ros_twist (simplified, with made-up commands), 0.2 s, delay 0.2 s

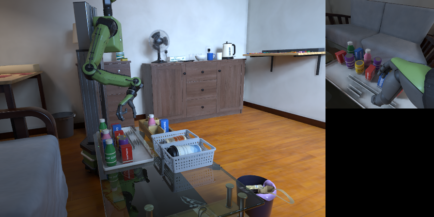R 236 -473 555, 23 -30 -93, -86 -52 -5, 58, tips 14 10 124, 24 83 125, 7 83 125, -10 40 66. Base. Camera 494 -1694 903, -4 97 -24, 100 3 -4

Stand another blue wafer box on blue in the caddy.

twist: {linear: {x: -0.004, y: 0.002, z: -0.001}, angular: {x: 0.00, y: 0.00, z: 0.00}}
gripper: {position: 0.058}
thumb: {thumb_x: 0.000, thumb_y: 0.000, thumb_z: 0.000}
index: {index_x: 0.000, index_y: 0.000, index_z: 0.000}
middle: {middle_x: 0.000, middle_y: 0.000, middle_z: 0.000}
ring: {ring_x: 0.000, ring_y: 0.000, ring_z: 0.000}
cmd_vel: {linear: {x: 0.000, y: 0.000}, angular: {z: -0.28}}
